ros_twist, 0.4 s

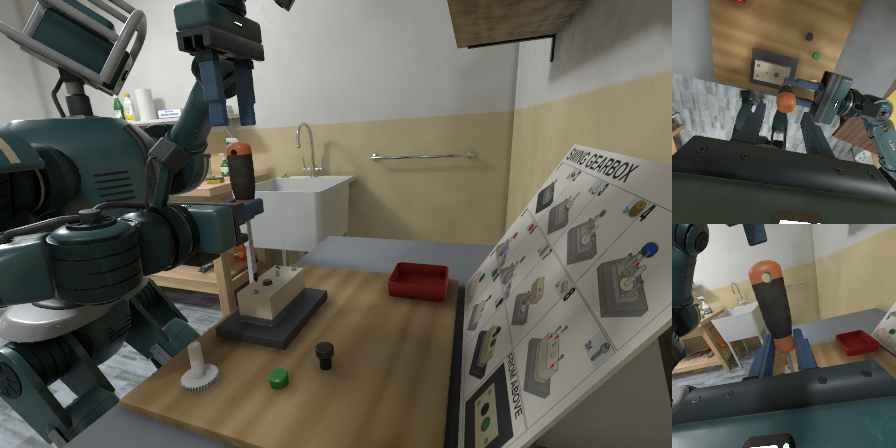R 418 -147 1063, 17 98 -1, 98 -17 -1, 26. L 416 -140 1184, 0 0 -100, -17 -99 0, 50. Base. Camera 641 -580 1159, -20 94 -26, 98 20 -6

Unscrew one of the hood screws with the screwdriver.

right_twist: {linear: {x: 0.000, y: 0.000, z: 0.000}, angular: {x: 0.00, y: 0.00, z: 0.00}}
right_gripper: {position: 0.000}
left_twist: {linear: {x: 0.003, y: -0.005, z: -0.018}, angular: {x: 0.00, y: 0.00, z: 0.00}}
left_gripper: {position: 0.050}
cmd_vel: {linear: {x: 0.000, y: 0.000}, angular: {z: 0.000}}
